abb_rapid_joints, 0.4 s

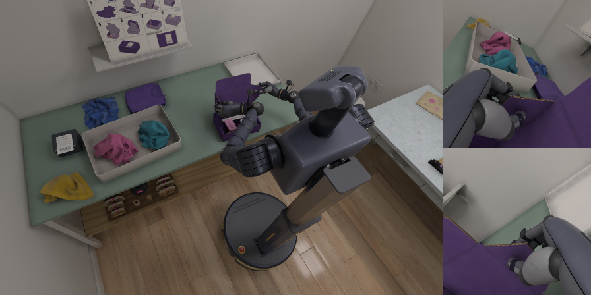R joints 10 13 -1 91 72 -42 25, 607 -140 984, 26 94 -21, 96 -27 -4, 0, tips 16 43 122, 23 56 124, 4 55 124, -13 54 122, -27 55 110. L joints 31 -1 -55 79 128 110 -20, 591 105 988, 90 25 -37, 24 -97 -6, 0, tips 15 -43 122, 20 -57 125, 4 -58 125, -13 -59 122, -28 -62 109. Torso joints 791. Base. Camera -228 527 2001, 46 -27 -85, -41 -91 6
T_ROB_R: MoveAbsJ [10.1,12.9,-0.9,90.8,72.4,-41.6,24.7], vmax, fine, tool0;
T_ROB_R: g_MoveTo 0.0;
T_ROB_R: Set_thumb [16.4,43.4,122.4];
T_ROB_R: Set_index [23.2,55.7,124.4];
T_ROB_R: Set_middle [4.1,55.5,124.4];
T_ROB_R: Set_ring [-13.0,54.2,122.0];
T_ROB_R: Set_little [-27.3,55.1,109.6];
T_ROB_L: MoveAbsJ [30.9,-1.1,-54.7,79.2,127.6,109.8,-19.6], vmax, fine, tool0;
T_ROB_L: g_MoveTo 0.0;
T_ROB_L: Set_thumb [14.9,-42.7,121.9];
T_ROB_L: Set_index [20.2,-57.0,125.1];
T_ROB_L: Set_middle [3.8,-58.0,125.0];
T_ROB_L: Set_ring [-12.9,-59.1,122.1];
T_ROB_L: Set_little [-27.8,-61.6,109.5];
Set_torso [790.9];
Set_base [0.0,0.0,0.0];

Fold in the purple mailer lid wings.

T_ROB_R: MoveAbsJ [10.1,12.9,-1.0,90.9,72.3,-41.6,24.8], vmax, fine, tool0;
T_ROB_R: Set_thumb [16.3,64.7,112.3];
T_ROB_R: Set_index [19.9,39.8,117.0];
T_ROB_R: Set_middle [4.6,52.0,123.2];
T_ROB_R: Set_ring [-12.0,50.4,120.1];
T_ROB_R: Set_little [-26.6,54.3,108.7];
T_ROB_L: MoveAbsJ [30.9,-1.2,-54.6,79.2,127.7,109.8,-19.7], vmax, fine, tool0;
T_ROB_L: g_MoveTo 6.8;
T_ROB_L: Set_thumb [14.9,-39.7,121.9];
T_ROB_L: Set_index [20.2,-60.9,124.9];
T_ROB_L: Set_middle [3.8,-61.0,125.0];
T_ROB_L: Set_ring [-12.9,-63.1,122.1];
T_ROB_L: Set_little [-27.9,-66.9,109.6];
